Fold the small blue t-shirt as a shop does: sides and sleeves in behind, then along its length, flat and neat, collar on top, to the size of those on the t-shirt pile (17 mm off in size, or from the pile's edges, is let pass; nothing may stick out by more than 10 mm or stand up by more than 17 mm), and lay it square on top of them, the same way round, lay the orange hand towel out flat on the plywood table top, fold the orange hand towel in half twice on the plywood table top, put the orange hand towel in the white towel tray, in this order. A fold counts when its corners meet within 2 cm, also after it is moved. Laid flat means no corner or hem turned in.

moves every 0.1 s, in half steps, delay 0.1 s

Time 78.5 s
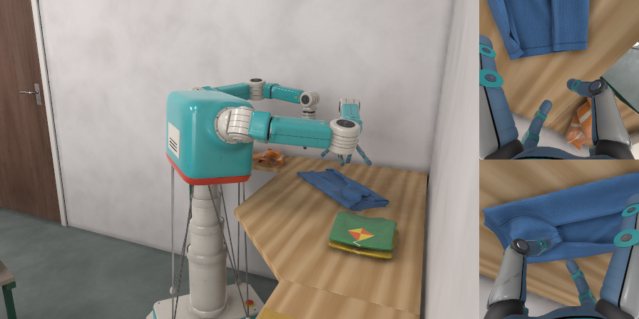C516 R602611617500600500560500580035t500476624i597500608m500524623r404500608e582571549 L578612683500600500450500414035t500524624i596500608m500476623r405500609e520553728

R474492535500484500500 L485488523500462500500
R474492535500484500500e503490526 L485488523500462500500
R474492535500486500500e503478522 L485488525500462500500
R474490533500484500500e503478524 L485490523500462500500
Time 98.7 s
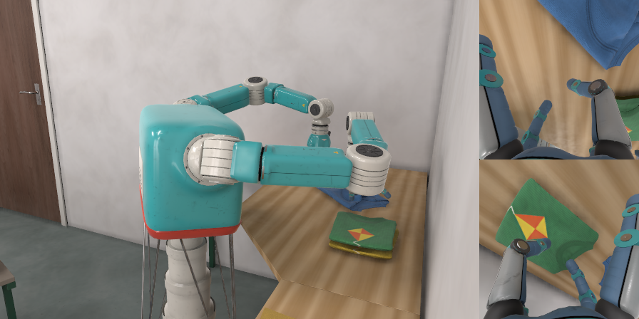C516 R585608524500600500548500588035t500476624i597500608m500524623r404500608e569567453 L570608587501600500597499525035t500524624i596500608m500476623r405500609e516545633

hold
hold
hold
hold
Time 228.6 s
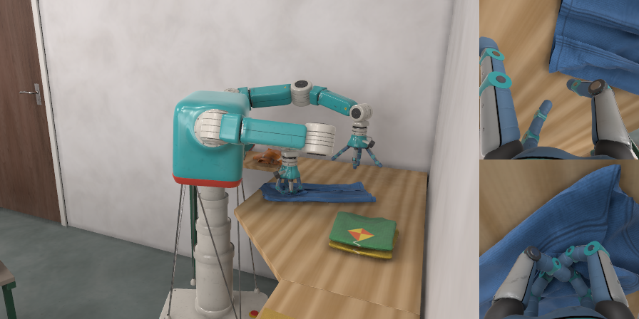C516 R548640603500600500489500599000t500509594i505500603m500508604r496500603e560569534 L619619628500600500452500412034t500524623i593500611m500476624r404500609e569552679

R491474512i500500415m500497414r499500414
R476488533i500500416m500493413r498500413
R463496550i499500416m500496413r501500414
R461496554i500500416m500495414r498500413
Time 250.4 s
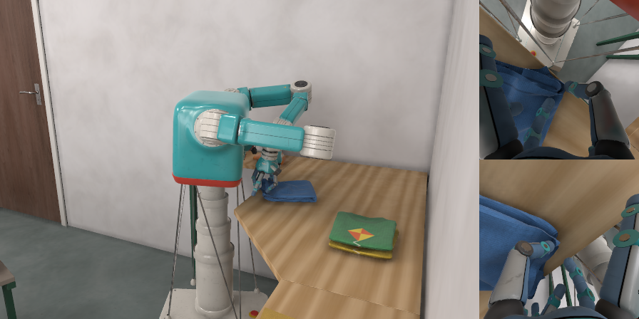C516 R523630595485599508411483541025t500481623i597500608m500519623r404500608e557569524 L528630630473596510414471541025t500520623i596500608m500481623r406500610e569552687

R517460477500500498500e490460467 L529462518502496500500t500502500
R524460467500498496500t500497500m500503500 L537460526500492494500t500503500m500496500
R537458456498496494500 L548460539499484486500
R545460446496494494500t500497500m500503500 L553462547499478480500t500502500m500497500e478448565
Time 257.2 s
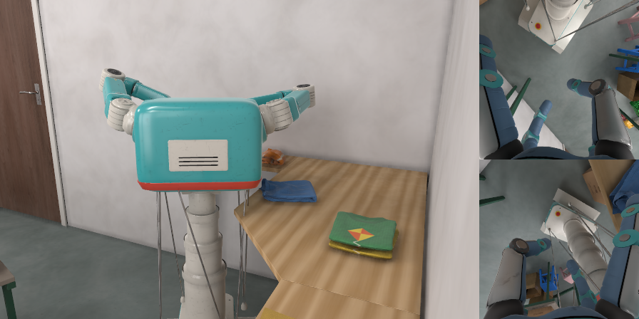C516 R499617644497599490471489405035t500476623i597500608m500524623r404500608e572554663 L435617648496599487484486402035t500524623i596500608m500476623r406500610e370538660

R498496494 L498496496 B436559468
R498496494502500500500 B433556467
R502498498 B433553465
B436550466
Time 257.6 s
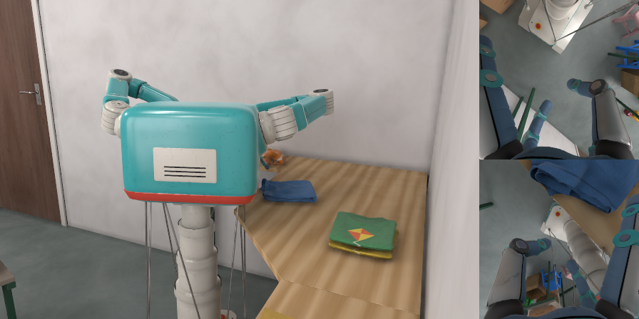C516 R506617609495599491456490411035t500476623i597500608m500524623r404500608e580554617 L443617624494599488469486406035t500524623i596500608m500476623r406500610e380538646

B440548467
B445545472
R500498502 B453542479
B463540486
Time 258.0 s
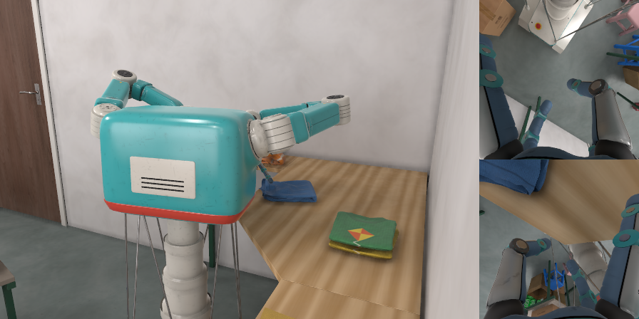C516 R507617575493599492443490418035t500476623i597500608m500524623r404500608e582554571 L447617598492599489455487412035t500524623i596500608m500476623r406500610e389538631

B474539495
B486538505
B497538513
B504538513
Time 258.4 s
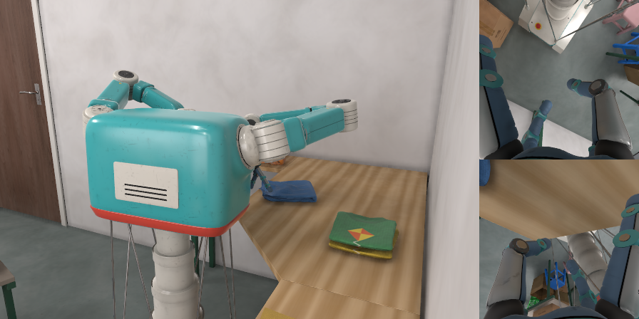C516 R506617558493600493437490423035t500476623i597500608m500524623r404500608e580554548 L448617586491599490449487415035t500524623i596500608m500476623r406500610e393538623

B508538495
B510539467
B511539446
L502496496 B512537437
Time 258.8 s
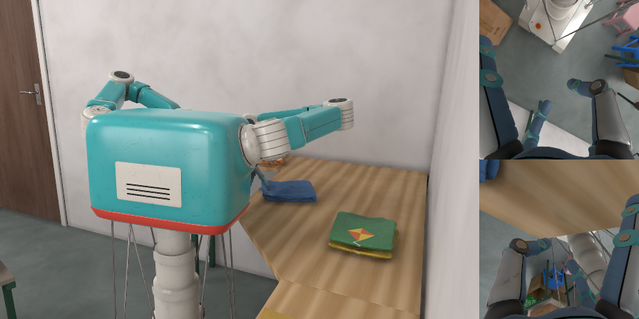C516 R505617562493599492439490421035t500476623i597500608m500524623r404500608e580554553 L447617588491599489451486414035t500524623i596500608m500476623r406500610e390538622

R500498498 B514536431
B516534419
B516533407
L500498498 B516530401
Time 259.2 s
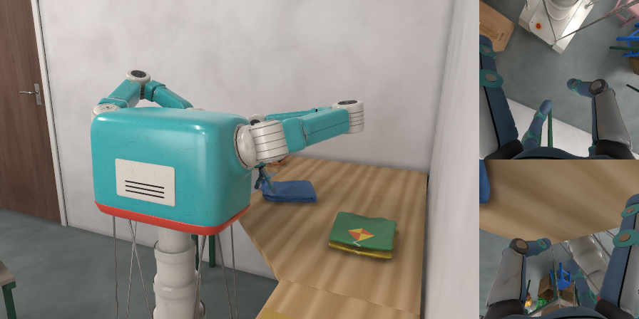C516 R512617558492599493430490430035t500476623i597500608m500524623r404500608e584554540 L457617591490599491440486421035t500524623i596500608m500476623r406500610e405538633

L500498498 B517527399
R500498500500502500500 B518525394
B517523389
R500498498 B516519389
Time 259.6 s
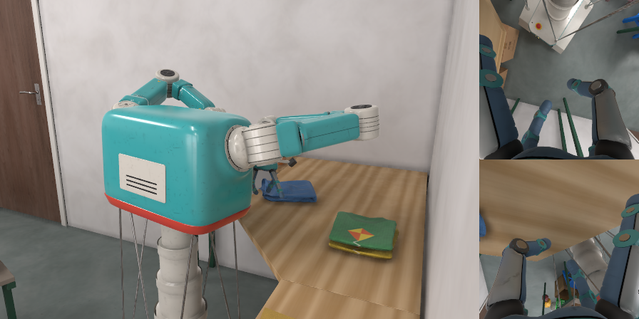C516 R522617549491599496414490450035t500476623i597500608m500524623r404500608e588554511 L477617595488599493423486438035t500524623i596500608m500476623r406500610e441538649

B515516391
B515513392
L502498498 B514510394
B513506400
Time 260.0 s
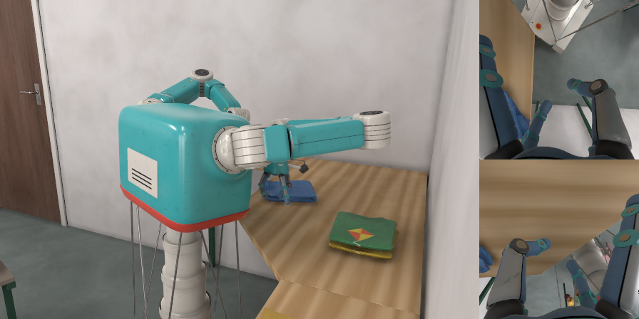C516 R528617539490599498405490469035t500476623i597500608m500524623r404500608e585554491 L494617594487599496411486456035t500524623i596500608m500476623r406500610e467538654

R500498498 B512503410
B512500424
B511497434
B511495443
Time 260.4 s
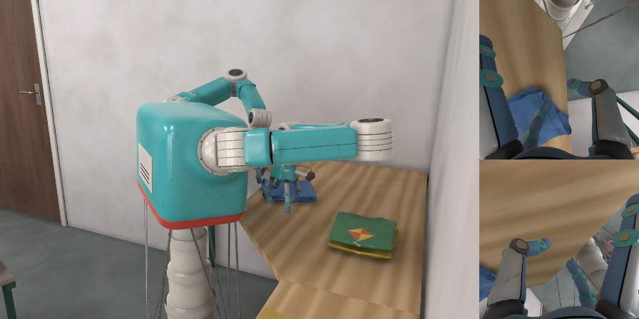C516 R532617527490599500401490493035t500476623i597500608m500524623r404500608e576554466 L513617588486599499403486479035t500524623i596500608m500476623r406500610e500538653

R500498500 L498498500 B510493455
R502498500500498500500 B509491468
R500496502 B507489477
B504488489
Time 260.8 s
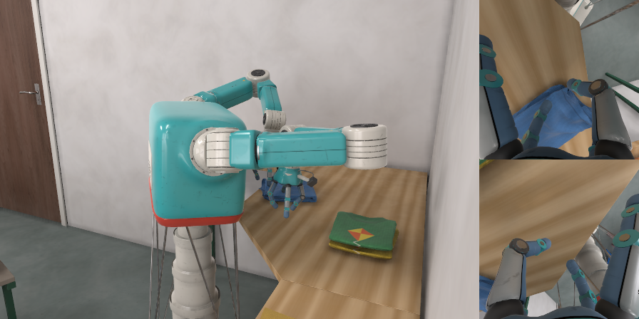C516 R534617519490599502401490508035t500476623i597500608m500524623r404500608e567554452 L524617582486599501401486494035t500524623i596500608m500476623r406500610e522538649

L496496502 B502487497
hold
hold
hold
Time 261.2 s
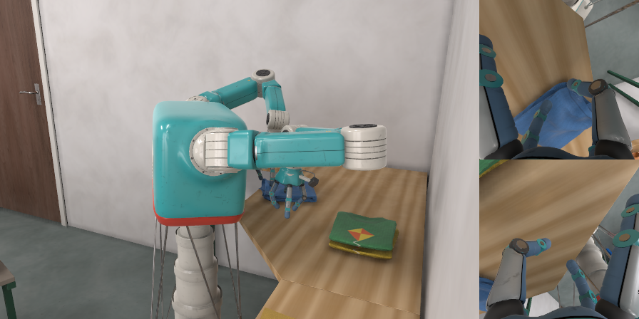C516 R535617518490599502401490510035t500476623i597500608m500524623r404500608e567554451 L526617582486599502401486496035t500524623i596500608m500476623r406500610e525538648

hold
R500494502500508498500 L502498504 B500500500
R504492506498516498500 L505498510500502498500
R507488510498524498500 L511498517
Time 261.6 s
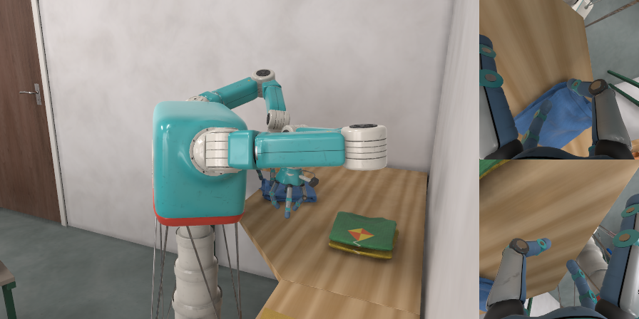C516 R535617518491600502401490512035t500476623i597500608m500524623r404500608e567554451 L526617582486599502401486496035t500524623i596500608m500476623r406500610e525538649

R507484512498530496500 L513496521500504498500
R507484512498534496500 L515496521500504496500
R509486515498536496500 L515498521498504496500
R511486515496534496500 L515498521498504496500
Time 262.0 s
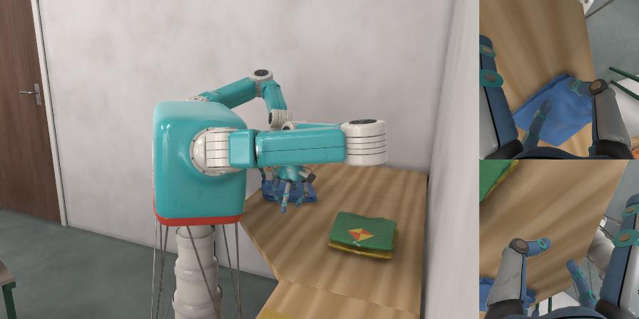C516 R537614521493600502407493536035t500476623i597500608m500524623r404500608e568551454 L530617587489599502401489499035t500524623i596500608m500476623r406500610e522539653

R509486515496534496500 L515498523
R509486515498536496500 L515498523500504498500
R509486515498536498500 L515498521500504496500
R509488515498534498500 L515496521500504496500
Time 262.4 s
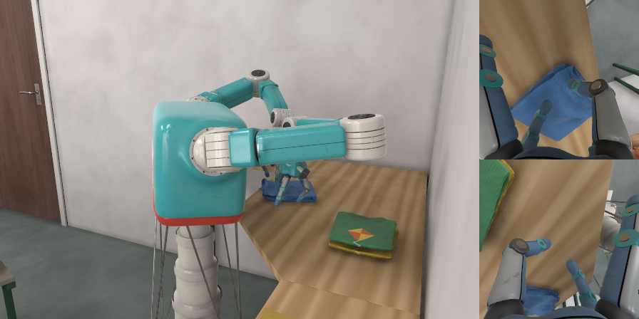C516 R540612524496600501418496557035t500476623i597500608m500524623r404500608e568550457 L533617591490600501400490501035t500524623i596500608m500476623r406500610e520539656

R509488515498534498500 L515496521500504498500
R509488515498536498500 L515498521500504498500
R509490517498536498500 L515498521500504498500
R509492517498536496500 L515496521500506498500
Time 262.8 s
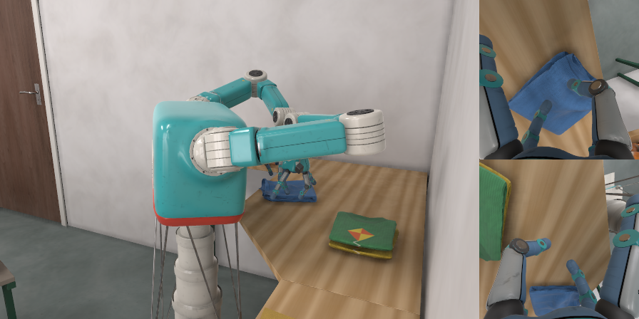C516 R542610527498600501435498576035t500476623i597500608m500524623r404500608e568548460 L537617595492600501400492504035t500524623i596500608m500476623r406500610e517540659

R509492515500534496500e499486514 L515496521500506496500
R509492515500534498500 L515498521
R509494517500536498500 L515498521498504498500
R509496517500536498500 L515498521498504498500
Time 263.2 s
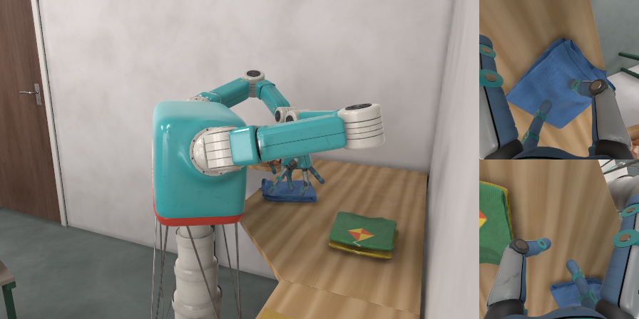C516 R544609531500600500458500591035t500476623i597500608m500524623r404500608e568545463 L540617600494600502400494508035t500524623i596500608m500476623r406500610e515540662

R509494517500536498500 L515498519500504498500
R507494516500536500500 L513498519500506498500
R507496516500536500500 L513498521500506498500
R509496519500536498500 L515500521500504498500e492498508
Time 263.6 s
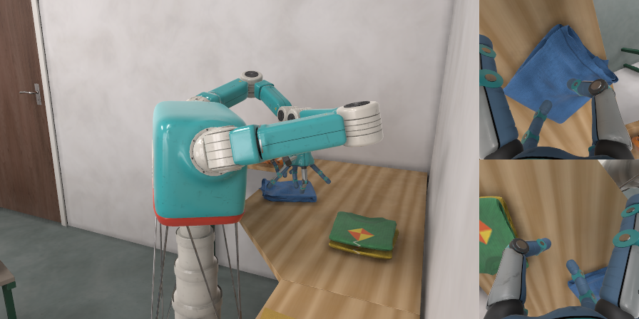C516 R546608535500600500484500599035t500476623i597500608m500524623r404500608e569545467 L544617604496600501401496512035t500524623i596500608m500476623r406500610e512541664

R509496519500536498500 L513502519500504498500e492498508
R509496519500536500500 L515500519500506498500e492498508
R509496519500536500500 L513500521500506498500
R509496519500536500500 L513502519500506498500
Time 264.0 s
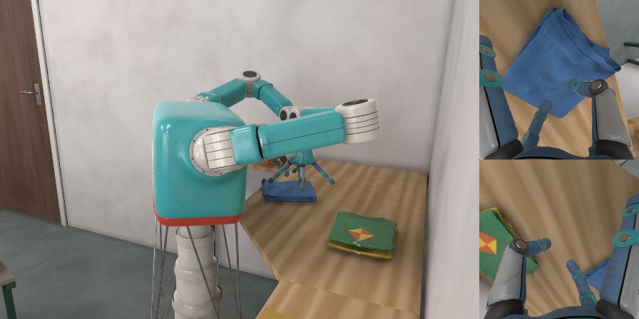C516 R549608539501600499511500599035t500476623i597500608m500524623r404500608e569544470 L547618609497600501401497515035t500524623i596500608m500476623r406500610e511541666

R509496519500536500500 L515502521500506498500
R509496519500536500500e497488520 L515502521500504498500
R509496521500538498500e497488520 L513502521500504498500
R509496521500538498500 L513502519498506498500
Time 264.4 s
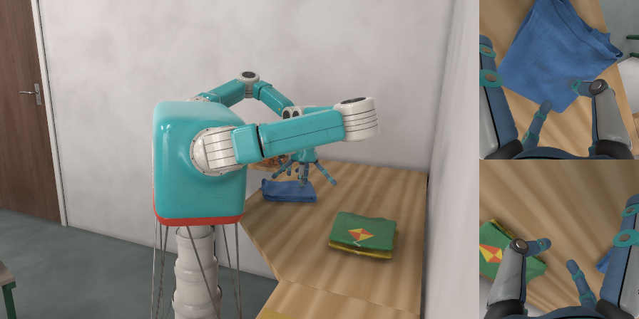C516 R551607543500600499538501592035t500476623i597500608m500524623r404500608e568543474 L551619613498600501402498519035t500524623i596500608m500476623r406500610e509542667

R509498519502536500500 L515504519498506498500
R509496521502536500500 L515502519500506498500
R509496521502536500500 L513504519500506498500
R505496516500530500500 L509502515
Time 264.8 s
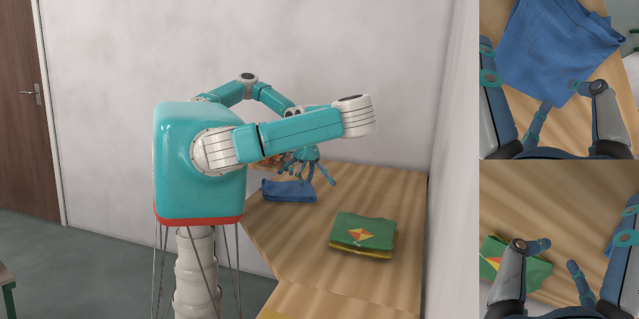C516 R554607548500600500565500576035t500476623i597500608m500524623r404500608e568542479 L555620618500600500403500524035t500524623i596500608m500476623r406500610e508544669

R503498510500522500500 L507500510500504500500
R502498504
hold
hold
